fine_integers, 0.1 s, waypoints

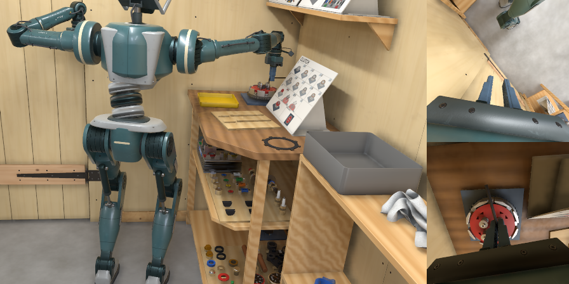R 476 -585 964, 1 -1 -100, -92 -40 0, 4. L 300 360 1036, 0 0 -100, -82 58 0, 22. Base. Camera -1669 -475 1388, 93 7 -35, 10 -99 7
47557,-58491,96402,26265,-17174,131,396,29996,35985,103571,14458,-27853,-52,2158,0,0,0

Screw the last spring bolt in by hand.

47632,-58467,96215,25764,-17916,133,46,30055,36073,103489,14459,-27852,-56,2158,-39,-9,-2
